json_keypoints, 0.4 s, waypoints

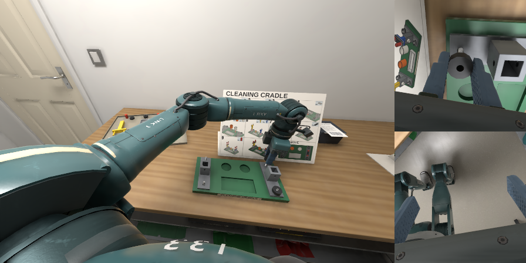R 329 -319 322, 0 0 -100, 0 -100 0, 110. L 553 6 69, 0 0 -100, -96 -29 0, 28. Base. Head 34 37. Camera 102 48 469, 66 44 -60, 55 -83 0
{"right": {"points": [329.0, -318.7, 441.6, 328.9, -253.7, 321.6, 329.0, -383.7, 321.6]}, "left": {"points": [553.7, 6.6, 188.8, 530.4, -0.6, 68.9, 576.0, 13.1, 68.7]}, "base": [0.0, 0.0, 0.000], "head": [0.585, 0.648]}

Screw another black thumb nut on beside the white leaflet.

{"right": {"points": [328.9, -318.6, 441.6, 328.9, -253.6, 321.6, 329.0, -383.6, 321.6]}, "left": {"points": [552.9, 4.4, 180.5, 532.6, -1.6, 60.5, 573.0, 10.4, 60.5]}, "head": [0.583, 0.648]}
